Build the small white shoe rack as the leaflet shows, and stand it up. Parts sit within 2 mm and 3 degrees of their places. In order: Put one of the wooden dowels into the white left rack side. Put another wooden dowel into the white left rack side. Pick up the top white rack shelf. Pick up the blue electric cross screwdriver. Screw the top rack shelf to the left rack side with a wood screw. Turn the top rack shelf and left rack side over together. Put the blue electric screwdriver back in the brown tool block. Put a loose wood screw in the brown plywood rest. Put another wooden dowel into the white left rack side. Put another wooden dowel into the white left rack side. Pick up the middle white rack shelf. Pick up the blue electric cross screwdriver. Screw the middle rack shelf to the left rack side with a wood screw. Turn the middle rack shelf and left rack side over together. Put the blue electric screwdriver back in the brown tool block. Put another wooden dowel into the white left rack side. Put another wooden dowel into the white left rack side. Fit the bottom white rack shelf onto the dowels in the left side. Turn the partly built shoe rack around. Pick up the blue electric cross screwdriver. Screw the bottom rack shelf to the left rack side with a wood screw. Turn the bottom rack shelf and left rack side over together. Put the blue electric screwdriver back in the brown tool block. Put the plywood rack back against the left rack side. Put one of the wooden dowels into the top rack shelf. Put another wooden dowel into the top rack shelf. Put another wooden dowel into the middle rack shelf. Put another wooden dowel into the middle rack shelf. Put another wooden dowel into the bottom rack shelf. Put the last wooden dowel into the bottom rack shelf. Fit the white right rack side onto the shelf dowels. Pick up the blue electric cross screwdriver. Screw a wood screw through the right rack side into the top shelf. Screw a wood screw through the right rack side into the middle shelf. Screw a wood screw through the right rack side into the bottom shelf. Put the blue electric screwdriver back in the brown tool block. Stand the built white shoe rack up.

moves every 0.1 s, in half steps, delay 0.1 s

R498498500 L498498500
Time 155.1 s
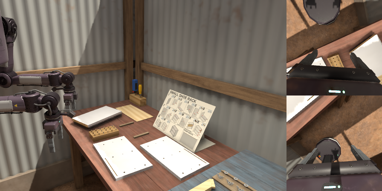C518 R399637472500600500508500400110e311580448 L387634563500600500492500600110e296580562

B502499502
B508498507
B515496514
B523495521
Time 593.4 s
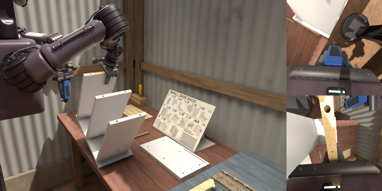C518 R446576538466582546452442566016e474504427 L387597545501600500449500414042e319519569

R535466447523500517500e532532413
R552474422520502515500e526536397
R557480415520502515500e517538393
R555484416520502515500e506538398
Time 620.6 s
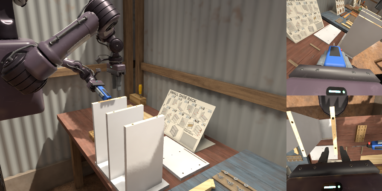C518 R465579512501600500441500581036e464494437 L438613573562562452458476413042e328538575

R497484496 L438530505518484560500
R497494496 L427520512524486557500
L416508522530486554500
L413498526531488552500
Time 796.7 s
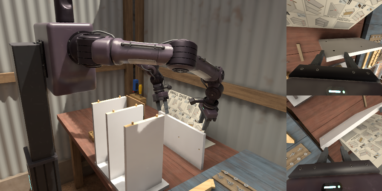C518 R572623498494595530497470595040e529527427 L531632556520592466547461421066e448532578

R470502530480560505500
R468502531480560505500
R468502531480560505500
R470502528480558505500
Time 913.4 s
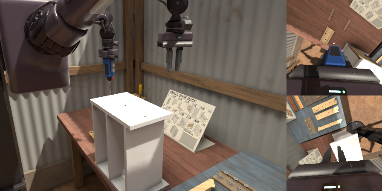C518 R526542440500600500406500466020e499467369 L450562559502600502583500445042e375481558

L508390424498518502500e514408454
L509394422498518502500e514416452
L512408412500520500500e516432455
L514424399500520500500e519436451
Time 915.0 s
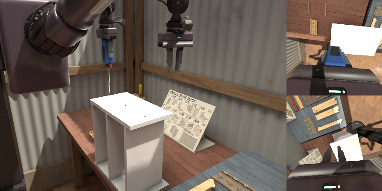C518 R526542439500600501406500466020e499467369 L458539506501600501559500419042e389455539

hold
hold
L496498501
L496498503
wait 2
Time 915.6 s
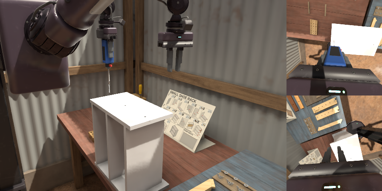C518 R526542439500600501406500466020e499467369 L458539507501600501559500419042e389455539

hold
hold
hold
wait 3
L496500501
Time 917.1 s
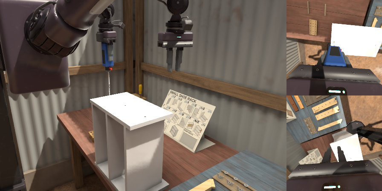C518 R526542439500600501406500466020e499467369 L457543507502600501559500419042e390457541

L496508499
L498508498
L498508500
L498508500
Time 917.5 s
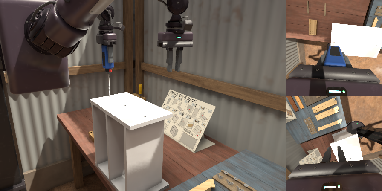C518 R526542439500600501406500466020e499467369 L457546507502600501559500419042e390457541

L496508499
L496508499
L496508499
L496506499
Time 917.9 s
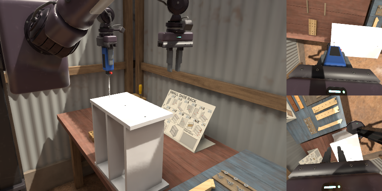C518 R526542439500600501406500466020e499467369 L457548507502600501559500420042e392458542

hold
hold
hold
L498502500
L498510500
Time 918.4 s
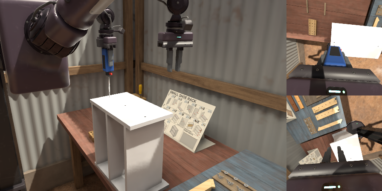C518 R526542439500600501406500466020e499467369 L457549507502600501559500419042e392459542

L496516501
L496524501
L496526501
L496528503
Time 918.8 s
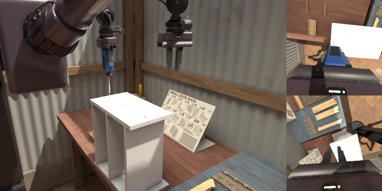C518 R525542439500600501406500466020e499467370 L457549507503600501560500420042e393459543

L496530503
L496532503
L496530503
L496528503
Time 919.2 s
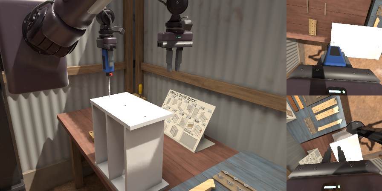C518 R525542439500600501406500466020e499467370 L457550507502600502560500420042e393459542

L496526503
hold
hold
hold
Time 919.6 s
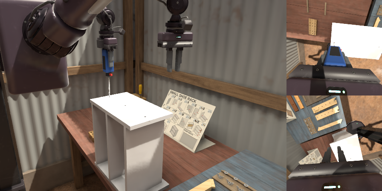C518 R526542439500600501406500466020e499467370 L457550507501600501560500420042e394459542

hold
L496524501
L496524501
L496524501
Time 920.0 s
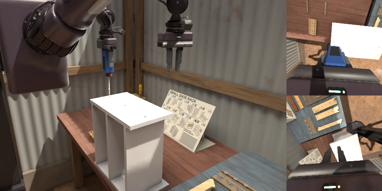C518 R526542439500600501406500466020e499467370 L457550507501600501560500420042e394459542

hold
L496524501
L496526501
hold
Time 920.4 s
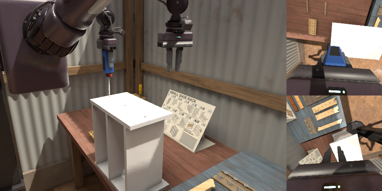C518 R526542439500600501406500466020e499467370 L457551507501600502560500420042e394460543

hold
hold
L498524500
hold
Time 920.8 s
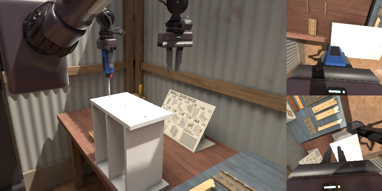C518 R526542439500600501406500466020e499467370 L457551507501600502560500420042e394460543

L496524501
hold
hold
L496524501
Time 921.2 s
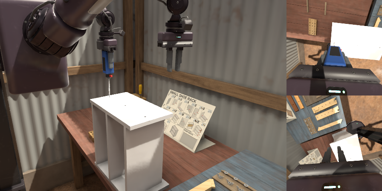C518 R526542439500600501406500466020e499467370 L457552507501600502560500420042e394460543

hold
L498524500
hold
L496524501
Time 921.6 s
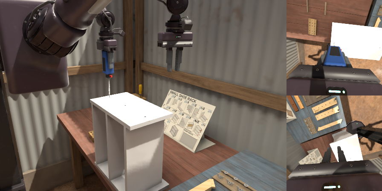C518 R526542439500600501406500466020e499467370 L457552507501600502560501420042e394460543

L496524501
hold
L496524501
L496524501
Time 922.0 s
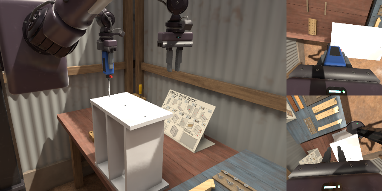C518 R526542439500600501406500466020e499467370 L457552507501600502560500420042e394460543

L496524501
hold
L498524500
L498524500
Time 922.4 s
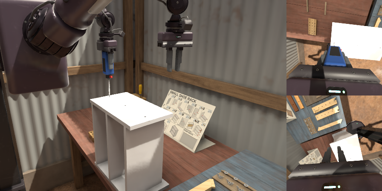C518 R526542439500600501406500466020e499467370 L457553507501600502561500420042e395460543

L496524501
L496524501
hold
L496524501
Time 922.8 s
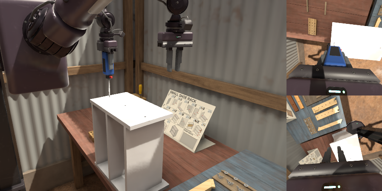C518 R526542439500600501406500466020e499467370 L457553507501600502561501420042e395460543

L496524501
L496526501
hold
hold
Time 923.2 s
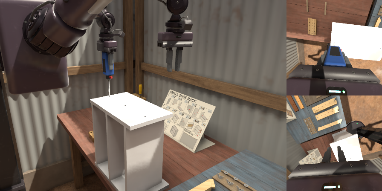C518 R526542439500600501406500466020e499467370 L457553507501600502561500421042e395460543

hold
hold
L496524501
L496524501
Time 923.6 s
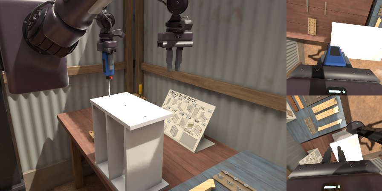C518 R526542439500600501406500466020e499467370 L457554507501600502561500421042e395461543

L496524501
L496524501
L496526501
hold
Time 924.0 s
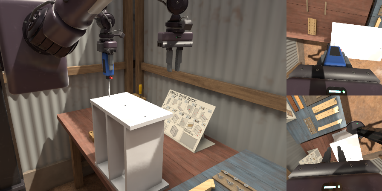C518 R526542439500600501406500466020e499467370 L457554507501600502561500421042e395461543

hold
hold
hold
L496524501
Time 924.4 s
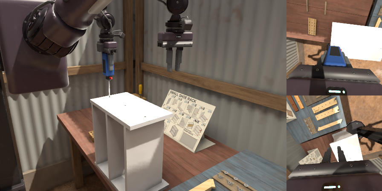C518 R526542439500600501406500466020e499467370 L457554507501600502561500421042e395461543

L496526501
hold
hold
hold
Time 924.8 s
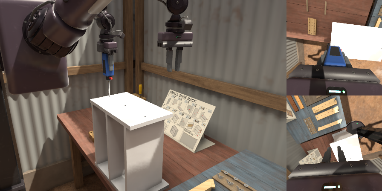C518 R525542439500600501406500466020e499467370 L457554507501600502561500421042e395461543

hold
hold
L496524501
hold
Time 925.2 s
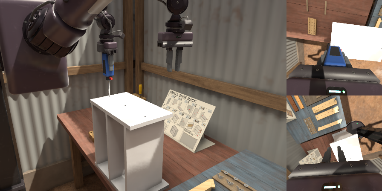C518 R526542439500600501406500466020e499467370 L457555507501600502561500421042e395461543

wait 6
L496526501
hold
L496524501
hold
hold
hold
L496508501
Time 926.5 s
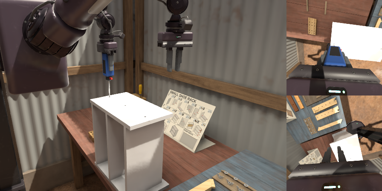C518 R526542439500600501406500466020e499467370 L457555507501600502562500421042e395461544

L496492501
L498466500
L498436498
L496410499
